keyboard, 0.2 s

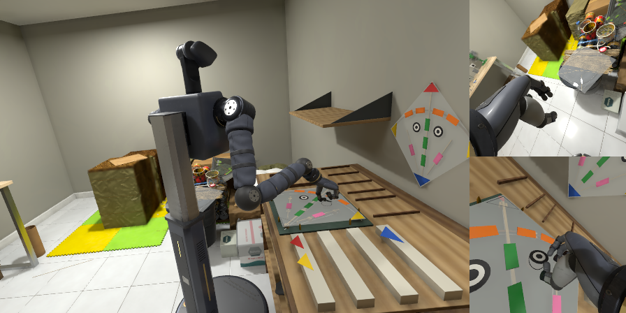R 367 530 967, 5 100 0, 100 -5 8, 6, tips 17 32 107, 18 62 108, 6 43 74, -10 40 66, -21 39 59. L -284 364 1611, 0 100 0, 76 0 -65, 33, tips 15 -23 125, 24 -71 126, 6 -71 125, -10 -40 66, -21 -39 59. Base. Camera 1427, -3 27 96, 99 11 0

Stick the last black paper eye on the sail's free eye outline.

R> a2 f6 s1 q7 x1
